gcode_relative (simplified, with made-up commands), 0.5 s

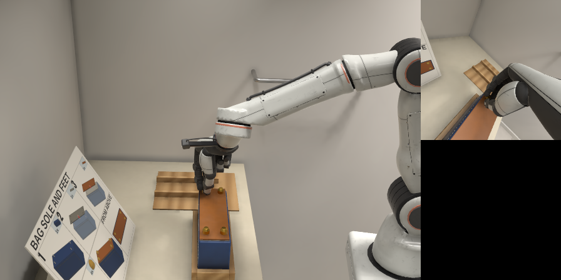R 597 -84 141, 2 0 -100, 40 -91 1, 3, tips 21 54 175, 34 78 177, 8 79 177, -14 57 88, -30 57 79. Base. Camera 431 1058 862, 12 -89 -45, -99 -16 4

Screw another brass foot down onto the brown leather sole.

G91 G1 X1.9 Y-0.2 Z-0.8 A0.3 B-0.2 C-54.6 S0.0
M100 (thumb) -0.5 -2.6 1.4
M100 (index) 0.3 1.1 1.0
M100 (middle) 0.5 0.7 0.9
M100 (ring) 0.2 1.7 -5.2
M100 (little) -0.8 1.2 -3.2
